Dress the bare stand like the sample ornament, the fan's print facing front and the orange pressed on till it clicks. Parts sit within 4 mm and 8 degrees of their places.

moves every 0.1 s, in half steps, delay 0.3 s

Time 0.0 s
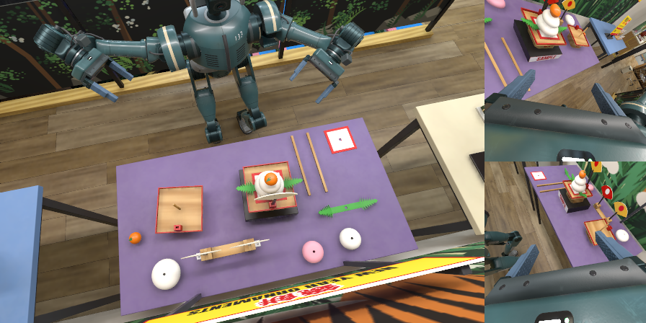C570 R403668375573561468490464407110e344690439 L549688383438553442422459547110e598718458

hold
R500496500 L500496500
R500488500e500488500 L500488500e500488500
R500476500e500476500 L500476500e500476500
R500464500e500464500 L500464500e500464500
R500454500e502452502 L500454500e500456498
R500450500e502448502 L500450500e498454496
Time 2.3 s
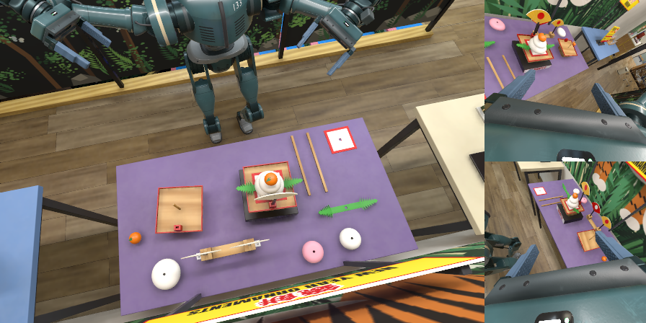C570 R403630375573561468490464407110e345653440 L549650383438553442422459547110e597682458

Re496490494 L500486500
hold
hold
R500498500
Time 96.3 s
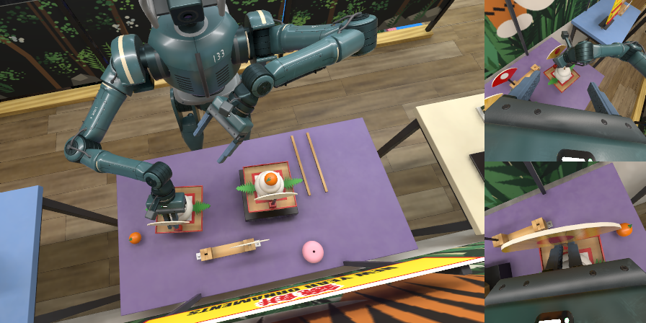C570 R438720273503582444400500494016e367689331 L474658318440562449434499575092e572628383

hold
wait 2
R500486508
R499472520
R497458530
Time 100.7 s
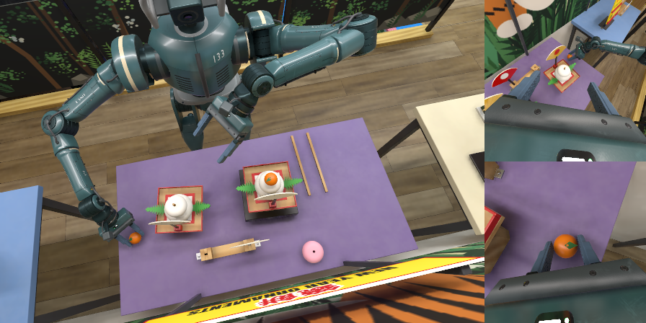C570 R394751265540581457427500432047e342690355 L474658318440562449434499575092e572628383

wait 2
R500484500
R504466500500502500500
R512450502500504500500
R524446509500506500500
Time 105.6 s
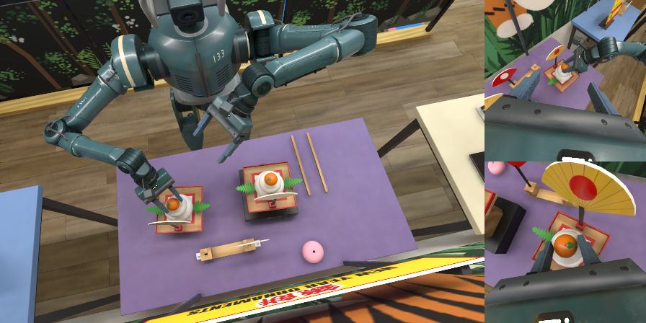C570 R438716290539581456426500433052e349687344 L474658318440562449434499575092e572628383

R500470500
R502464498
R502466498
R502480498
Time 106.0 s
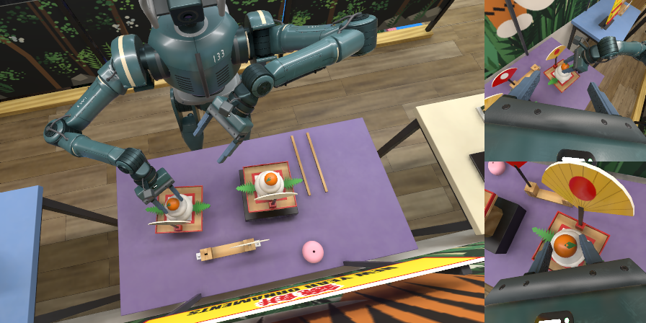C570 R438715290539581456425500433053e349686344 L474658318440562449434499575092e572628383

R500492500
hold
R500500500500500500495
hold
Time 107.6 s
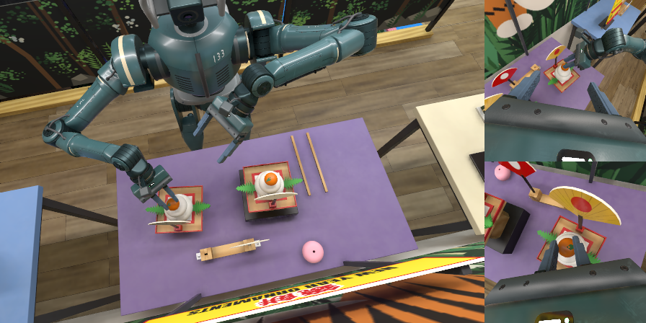C570 R438708290539581456426500433028e350684342 L474658318440562449434499575092e572628383

R500502500
R500510500
R500518500
R500522500
R500526500
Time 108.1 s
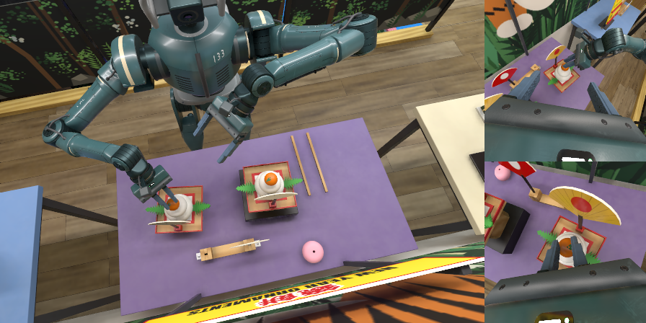C570 R438708290539581456426500433023e350684342 L474658318440562449434499575092e572628383

R500534500
R498542500
R498544500
hold
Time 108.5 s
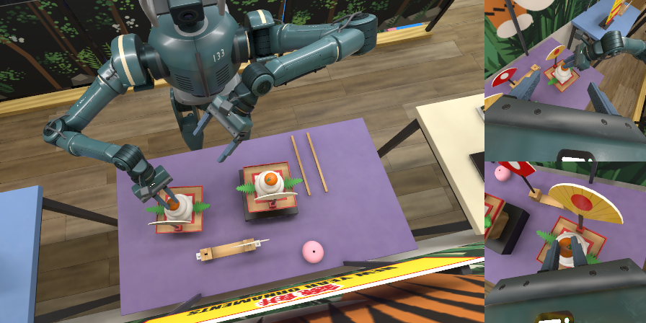C570 R438710290540580455426500433023e350685343 L474658318440561448434500575092e572628383

R498542500
hold
hold
R498528500
R498512500
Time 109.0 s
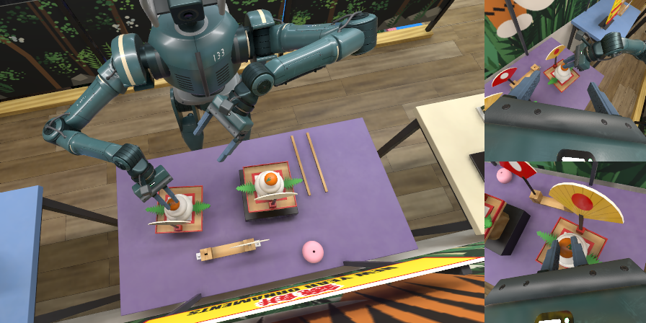C570 R438710290541578453426499433023e349685344 L475658318440561448434500575092e572628383

R498494500
R498476504504500502540
R496452514500500500540
R493440524500500500540
R489434534500500502540
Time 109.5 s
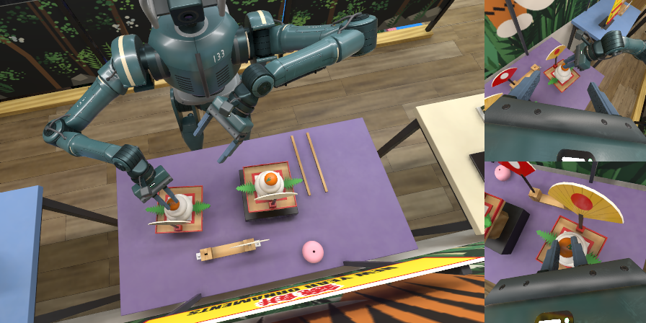C570 R438710290540581456426500433023e350685343 L475658318440562449434499575092e572628383

R487430542500500500540
R486430544500502500540
R489434540502500500540e494466500
R491444534502500500537
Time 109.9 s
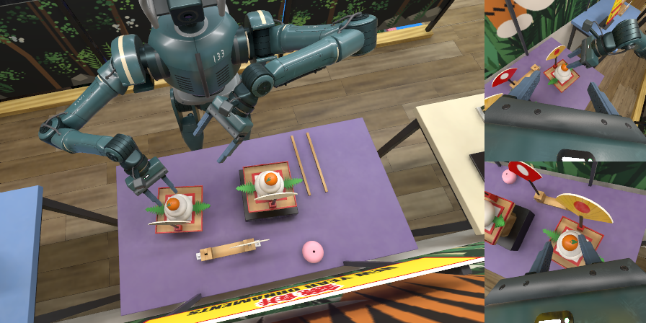C570 R437698294539581456426500433055e349681342 L474658318440562448434499575092e572628383

R491456528
R493468520
R496478514
R498486508
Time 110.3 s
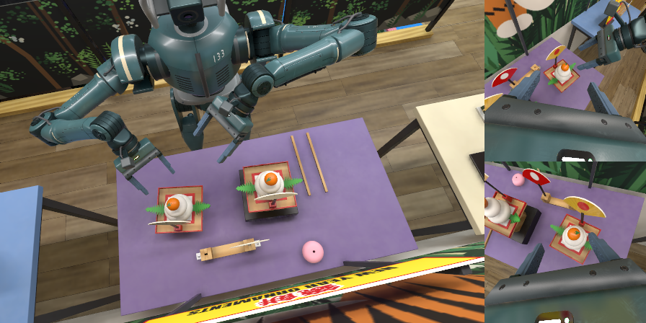C570 R434684303539581456425500433091e348674343 L474658318440562449434499575092e572628383

R500492504
hold
R500500500
hold
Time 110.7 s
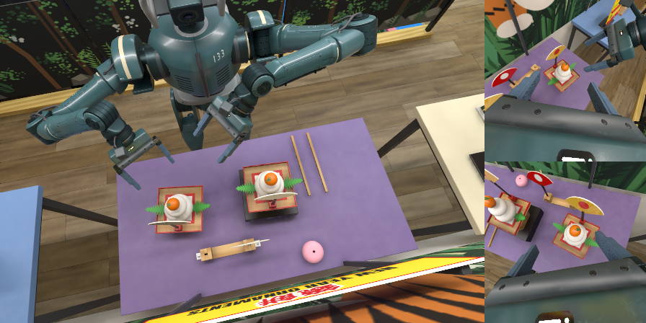C570 R433679306539581456425501434110e347672342 L474658318440562449434499575092e572628383

hold
hold
hold
hold
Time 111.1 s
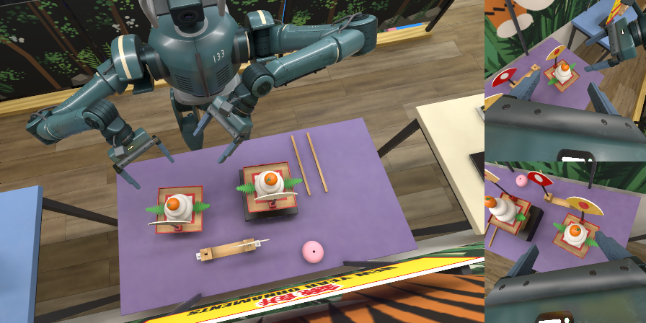C570 R433678306539581457425501434110e348672342 L474658318440562449434499575092e572628383

hold
hold
hold
hold
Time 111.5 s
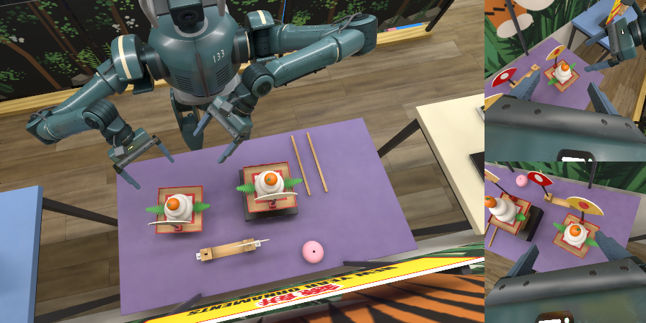C570 R433678306539581457425501434110e348672342 L474658318440562449434499575092e572628383

done
